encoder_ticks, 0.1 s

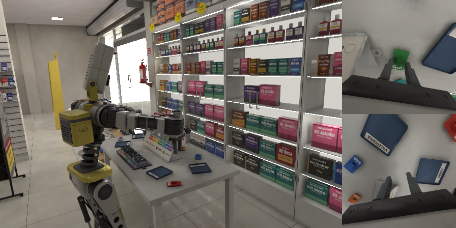R joints 79 70 -85 117 -95 87 -58, 379 -301 101, 0 0 -100, -97 -25 0, 40. L joints 86 41 -105 72 -88 58 1, 574 247 33, 21 -13 -97, 51 86 0, 32. Torso joints 474. Base. Camera -534 -1210 589, 68 71 -20, 71 -70 -5
2948,2849,1080,3376,963,3038,1383,40,3021,2509,856,2872,1046,2709,2063,32,474,0,0,2048

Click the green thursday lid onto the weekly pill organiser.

2948,2849,1080,3376,963,3037,1383,40,3013,2503,855,2862,1044,2701,2061,32,474,0,0,2048
